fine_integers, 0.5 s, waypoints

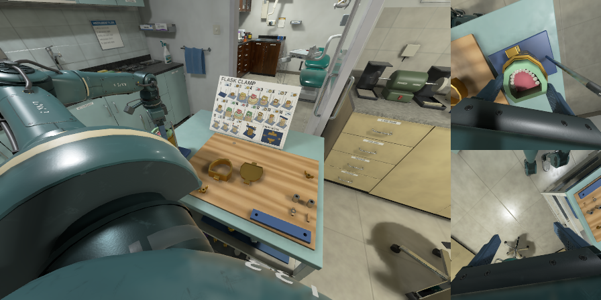R 384 -244 325, 0 0 -100, 0 100 0, 110. L 232 678 133, 0 1 -100, 10 100 1, 84. Base. Head 50 40. Camera 83 65 515, 49 59 -65, 77 -64 0
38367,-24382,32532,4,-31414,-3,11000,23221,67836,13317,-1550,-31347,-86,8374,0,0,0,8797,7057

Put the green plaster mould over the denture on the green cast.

38368,-24381,32556,3,-31415,-3,11000,23215,67836,13315,-1549,-31366,-73,9474,6,-9,0,8791,7057
